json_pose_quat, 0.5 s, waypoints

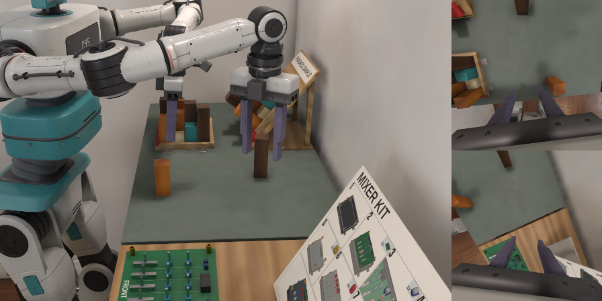R 607 -234 229, 0 0 -100, 93 -36 0, 58. L 338 63 132, -8 -2 -100, 24 -97 0, 58. Camera 663 -1207 675, -12 90 -42, 99 14 1
{"right": {"position": [0.607, -0.234, 0.229], "rotation": [0.000, 0.826, 0.564, 0.000], "gripper": 0.058}, "left": {"position": [0.338, 0.063, 0.132], "rotation": [0.004, 0.992, 0.118, -0.042], "gripper": 0.058}}

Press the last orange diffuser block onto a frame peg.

{"right": {"position": [0.606, -0.234, 0.229]}, "left": {"position": [0.337, -0.041, 0.115], "rotation": [0.011, 0.990, 0.126, -0.057]}}
